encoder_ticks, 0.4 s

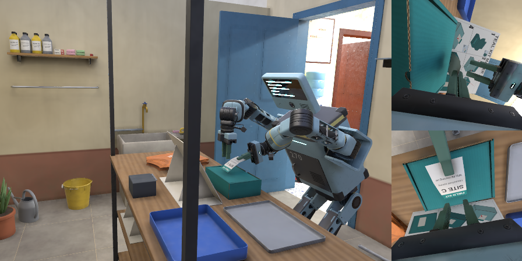R joints 151 -4 -120 51 -48 86 45, 604 0 176, 0 0 -100, -1 100 0, 30. L joints 148 6 -116 124 -143 95 37, 524 0 150, 95 0 -31, 31 0 95, 0. Torso joints 336. Base. Camera 1298 1267 560, -38 -91 -18, -92 38 3
3763,2006,681,2633,1501,3028,2565,30,3737,2112,726,3456,419,3127,2466,0,336,0,0,2048

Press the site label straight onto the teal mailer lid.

3762,2004,681,2629,1502,3028,2563,30,3723,2113,710,3442,399,3116,2467,0,336,0,0,2048
